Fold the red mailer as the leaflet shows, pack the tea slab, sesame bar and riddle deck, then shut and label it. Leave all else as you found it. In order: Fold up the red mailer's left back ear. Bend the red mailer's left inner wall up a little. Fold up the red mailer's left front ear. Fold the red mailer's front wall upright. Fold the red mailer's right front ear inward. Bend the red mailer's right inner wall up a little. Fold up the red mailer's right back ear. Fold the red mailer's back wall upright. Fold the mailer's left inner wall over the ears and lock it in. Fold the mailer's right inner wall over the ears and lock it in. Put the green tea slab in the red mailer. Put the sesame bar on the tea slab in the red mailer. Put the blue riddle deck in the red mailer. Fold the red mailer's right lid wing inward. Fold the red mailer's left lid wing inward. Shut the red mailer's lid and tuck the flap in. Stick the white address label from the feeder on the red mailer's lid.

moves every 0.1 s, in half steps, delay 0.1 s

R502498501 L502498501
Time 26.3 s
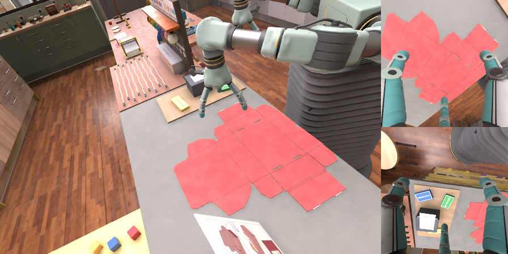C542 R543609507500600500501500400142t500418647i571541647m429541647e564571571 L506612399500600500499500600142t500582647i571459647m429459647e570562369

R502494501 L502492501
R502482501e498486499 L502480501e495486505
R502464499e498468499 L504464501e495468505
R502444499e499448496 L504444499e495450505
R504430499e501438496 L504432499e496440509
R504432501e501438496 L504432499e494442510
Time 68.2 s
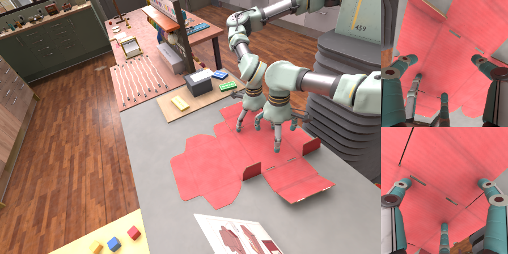C542 R537656415500600499591500540140t500422647i568539646m433539647e537582484 L548643382499600500479500402117t500567647i558467647m442467647e599575333

hold
hold
Rt500500499i487494504 L522500506498500507500t500496500i498501500m502501500
L544500511495500514500t500489500i489506501m511506501
L567498517494500522500t500495500i496502500m504502500
Rm506503501 L573496517492500525500t500493501i491505501m509505501
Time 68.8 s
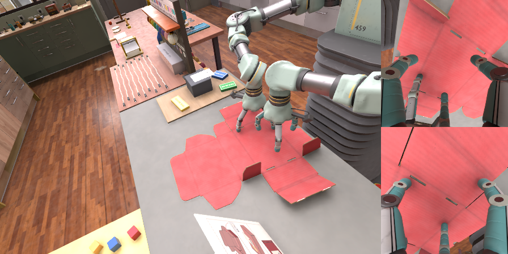C542 R537656415500600500592500540140t500422646i568539646m433539647e537582484 L550644382497600499479498402110t500563647i555468647m445468647e599576332

L574496519492500525500t500482499i477513498m523513498
Rt500501501 L571500518492500523500t500501499i498501499m502501499
L567506519492500523500t500503499
L562514516492500523500t500507500i506496500m494496500
L549524514493500521500t500500501i501499500m499499500
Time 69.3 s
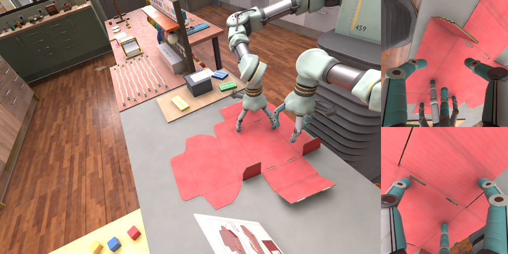C542 R537656415500600500592500540140t500421646i568539646m433539647e537582484 L563644386480598493480489403089t500555647i544475647m456474647e604576327

L534534510495500518500t500496500i498501500m502502500
L518540505496500516500t500495500i495503500m505503500
Rt500502501 L511542503497500513500t500484498i481511497m519511497
L505532503t500498500i497502500m503502500
Li504498500m496498500
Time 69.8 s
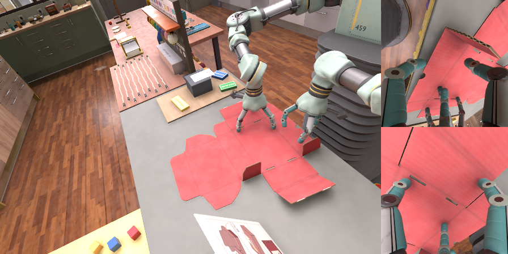C542 R537656415500600500592500540140t500421646i568539646m433539647e537582484 L570650388468594489482483403078t500549647i540477646m460477646e604581327

Li510494501
hold
Ri486494504 L496498499498500501500i504498500
L491498496
L486498495499500502500i504498500
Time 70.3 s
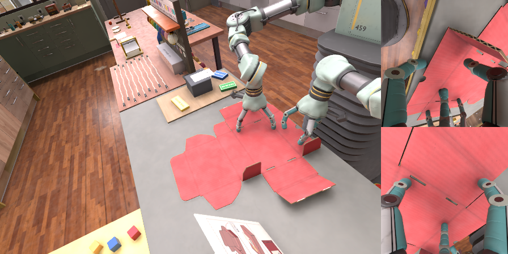C542 R537656415500600500592500540140t500422647i568539646m433539647e537582484 L570652388466593489483482403084t500551647i542476646m457475646e605583327

L486498493e501496498
L484500494e501492496
L484500494499500502500e499494498
Rt500502501 Li500500501
Li498501501
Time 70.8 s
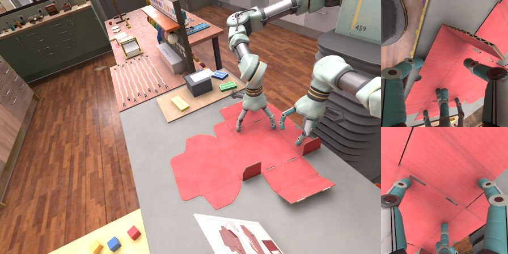C542 R537656415500600500592500540140t500422647i568539646m433539647e537583484 L568652387466593489483482403088t500551647i547473646m457475646e604582327

Li496503501
Li495503501
Ri486493504 Li494504501
Li493504501
Rt500502500 L502502501501500502500t500496500i494504501m505503500
L516504504501500498500t500494499i491505500m508505499
L522506506501500496500
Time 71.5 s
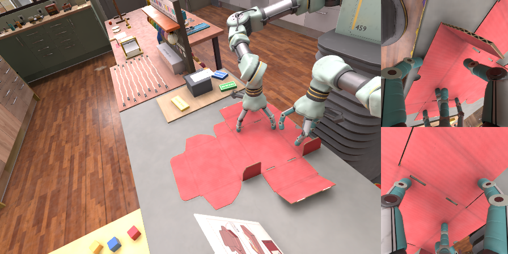C542 R537656415500600500592500540140t500422647i568539646m433539647e537583484 L568652387466593489482482403085t500549647i548473646m459476646e604581327

Rm505504501 L522508506502500493500t500494499i491505499m507504499
L516508506502500493500t500493500i492505500m507504500
L510510506502500493500t500491499i491505499m508504497
L507510502502500493500t500492497i491505499m508504495
Rt500503501 L505510503502500491500t500499499i497502499m499499500
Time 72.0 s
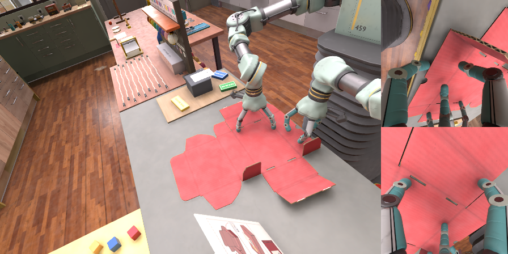C542 R537656415500600500592500540140t500422646i568539646m433539647e537582484 L571654388470595490482484403059t500538645i535480646m470483644e605583327

L504512501502500491500t500501500i496502499m498499501
L504512501502500491500
L504514501502500493500t500499499i498501499m501501499
L504514501502500493500t500498498i498501499m502501498
L504518501502500493500t500497498i498501499m503502498
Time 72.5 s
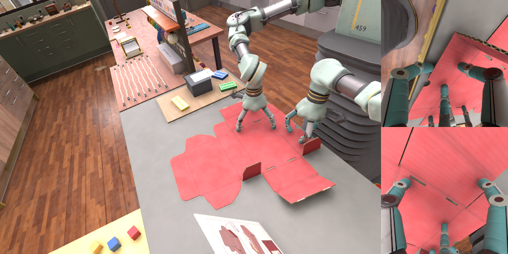C542 R537656415500600500592500540140t500422646i568539646m432539647e537583484 L572656388476597492481487403053t500537644i528484643m471483643e605585327

L504520501502500493500t500497498i498501499m504502498
Ri486492505m505503501 L498518499502500493500t500496498i498501499m504502497
L493516496t500496498i498501499m505503497
L486512495t500495497i498501499m505503496
Rt500503502 L484510494t500500499i503499501m499499499
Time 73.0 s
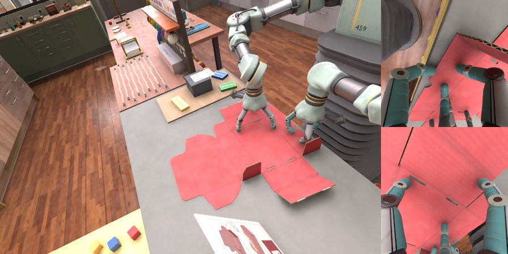C542 R537656415500600500592500540140t500422646i568539647m433539647e537582484 L573658388481598494480490403042t500532641i524486638m476486639e605586327

Ri486493504 L484502496t500502499i503499501m497498500
L486492495
L488480495
Ri486493503 L488468495m499499500
L486458495
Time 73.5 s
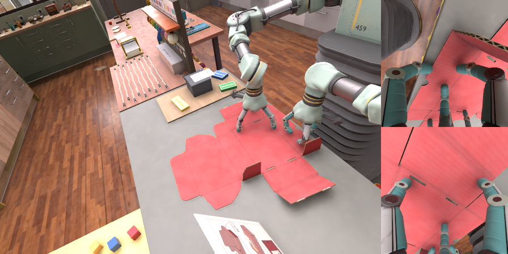C542 R537656415500600500592500540140t500422647i567539647m432539647e537582484 L571656388481598494480490403050t500534639i530482639m474485639e605586327

Rt500503500 L482452495t500499498i494503496m501501496
L475452492t500497497
L468452490t500498497m501501497
L466458489i495503497
Rt500502501m505502501 L464464489t500496495i496503495m503502496
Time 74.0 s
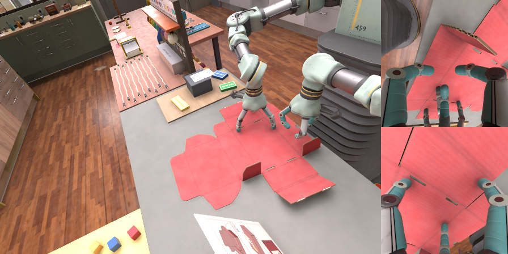C542 R537656415500600500592500540140t500422646i568539646m432539647e537583484 L566648386481598494480490403043t500531636i526485636m475486635e605580327

L466472490t500499496i503499499m499499497
Lt500501498i503499498m497498498
Lt500502500
hold
R500498500500500500500
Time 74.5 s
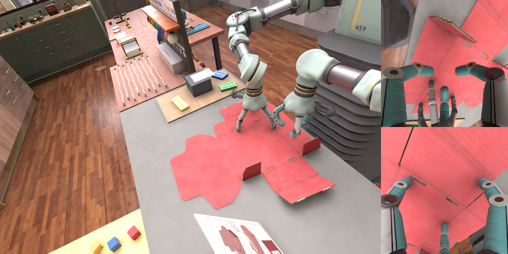C542 R537656415500600500592500540140t500422647i568539646m432539646e537582484 L561644385481598494480490403045t500531633i527485633m473485632e604576327

hold
hold
Ri490494503
Ri493495502
Rt500501500i494495502m500499500
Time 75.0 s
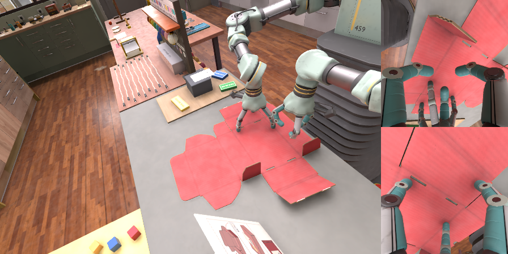C542 R536656415500600501592500540134t500423647i562537648m436542647e537582483 L561644385481598494480490403046t500531633i527485632m473484632e604576327

R507512502i496496502 L495496497
R509526504496498501500t500499500i497497502m499499500 L484492494
R510534506i498498501m497498500 L479492493
Ri499499501
R508534508t500499499i499499500m495498499
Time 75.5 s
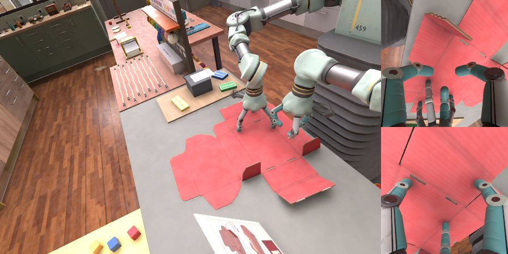C542 R537656415500600500591500541133t500423647i563536648m437540647e537582483 L559643384480598494480490403046t500531633i527485632m473484632e604576327

Ri500501500m494499499
Ri501501500m493499498
Ri502502500m492499499 L500498500
R506528507i502503500m493499499 L503492497501496502500
R506510509i503503500 L518472489499488504500
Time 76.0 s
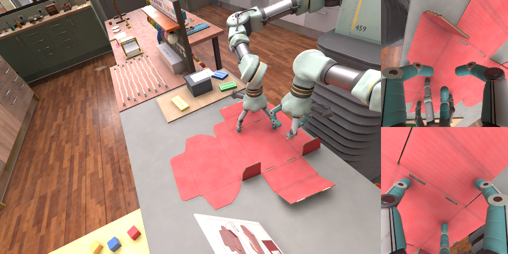C542 R537656415501600501591499541137t500422646i564535648m433539646e537582483 L559643384480598494480490403046t500531633i527485632m473484632e604576327

R505496509496502501500i503504500 L534454478500474508500t500498500i498501500m502501500
R501490510494512502500i503504500m499499500 L552454463503460512500t500496498i493504497m507504497
R496492509496522501500i502503499m501500500 L565468451509446512500t500498500i497502500m503502500
R497502505496522501500t500501501i502502499m503500500 L574488445514438513500t500496499i497502499m503502499
R501516502i501500500m503501501 L572506443516438512500t500491497i491505496m508505496
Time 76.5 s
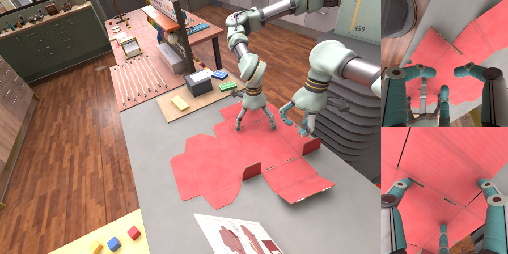C542 R537656416500600500594500535142t500422646i567540647m429538646e537582485 L566636378476597491503492400038t500528632i523487631m477487631e609573321

R502528499i500499500m503501501 L551526453512452513500t500498500i497501500m502501500
R502534501 L528544467508468512500t500494497i491505496m509505496
R503536503i497499500 L506558484503484510500t500501502i502499503m499499503
Ri496498501m501499500 L494558491500494508500t500497499i496502499m504502499
Ri495498502 L490544494t500500503i502499504m499499504
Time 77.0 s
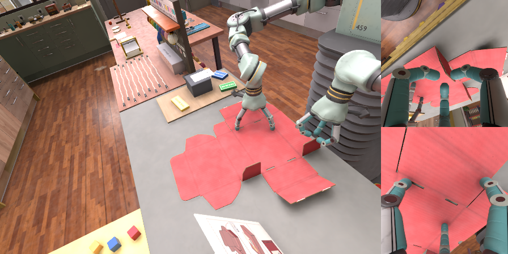C542 R536656416499600498595501530142t500422647i571540645m432540646e537584485 L574643370470595490531500405024t500522631i517491630m483490630e621581313

Ri494498503 L495522495t500496499i494503498m506503498
Ri493497503 Lt500489495i486508492m513508492
Ri492497503 L500500500t500497499i497502499m503502499
R504534505m501498502 Lt500494498i494504497m506504497
Ri491496504m502497502 L500498500t500501503i502499504m498499504
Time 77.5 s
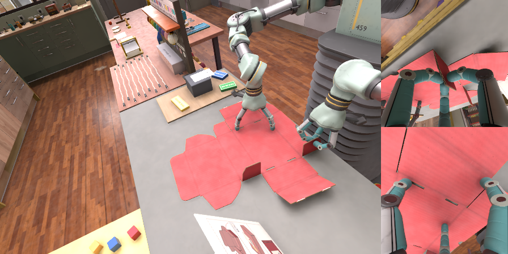C542 R536656415499600499595501530142t500422647i571541645m432540646e537584485 L574647369469594490531500405007t500515629i509495628m491495627e622585313

Ri490496504 L499498498t500495498i493504497m507504497
Ri490495504 Lt500489493i486508489m513508490
Ri489495504 Lt500482487i479512479m521512480
Ri488495504 L498498499499500496500i480512481m519511482
Ri488494505m503496502 L491496496504500484500t500482487i479512480m520512481
Ri487494505 L481494493509500471500i479513479m521513480
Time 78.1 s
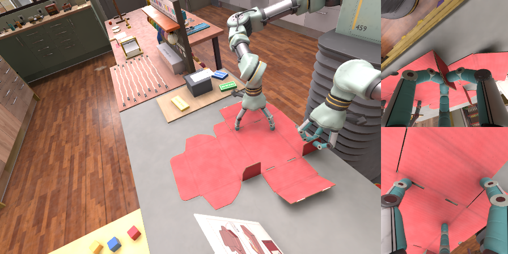C542 R536656416499600499595501531142t500422647i571541645m432540646e537584485 L574647369469595490531500405001t500511630i506496628m494496628e622585312

L475492490512500459500t500482486
Ri486494505 L470492489515500455500i478514478m521513479
Ri486493504 L468494490514500453500
Ri485493504 L468496490514500453500
Rm504497502 L468500490515500455500
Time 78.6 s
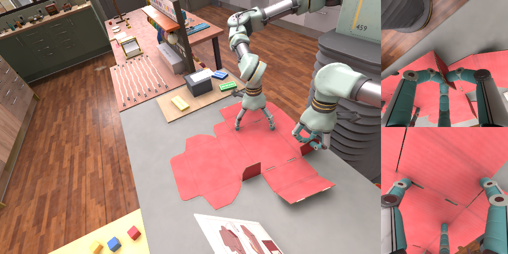C542 R536656416500600499595501531142t500422647i570540646m431539646e537584485 L571645368493600497531500405001t500511631i506496630m494496629e618582315

Ri484493505 L468502490515500455500
Ri484492505m505497502 L468504488515500455500i478513477m521513478
Rt500501500i483492505 L468506488514500453500
Rm506497502 L468510488514500453500
Ri482491505 L468512488515500455500
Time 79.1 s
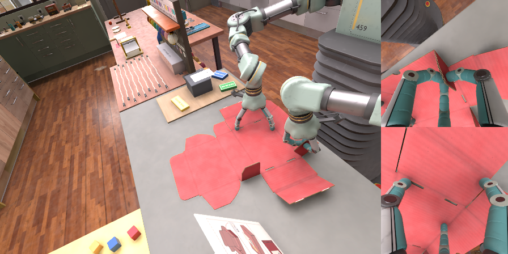C542 R536656416500600499595501531142t500421646i570540646m431539646e537584485 L566644367524597508531500405001t500511631i506496630m494496629e609579322

Rm506498502 L468516488514500459500
Rm507498502 L468518488513500463500
Rt500502501i481490505 L470522488510500466500
L472522489507500473500
Ri480490505m508498502 L481518493505502482500
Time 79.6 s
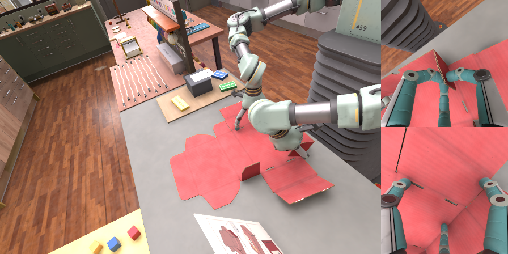C542 R536656416500600499595500530142t500421646i570540645m431539646e537584485 L561645365548586517532500405001t500511631i506496630m494496629e596578337

Ri480490506m508498503 L491512496t500482485
Ri479489506 Lm521513477
R503534503m509498503
Rt500503501i478489506 L501506498498500501500
Ri478488506m510498503
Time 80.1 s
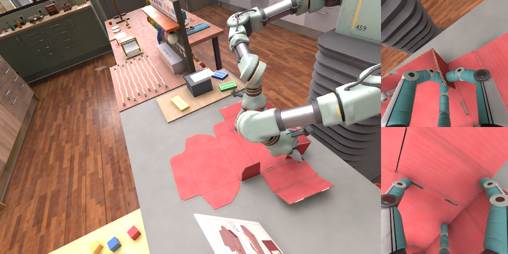C542 R536656416500600499595501530142t500421646i570540646m431539646e537584485 L558647364557580519531501405001t500511631i506496630m494496630e591580346

Rt500503502i477488506
hold
Ri476487506m510498503 L506506498498502507500
Rm511498503 L515502500493502519500
Ri475487506 L521498502490502532500
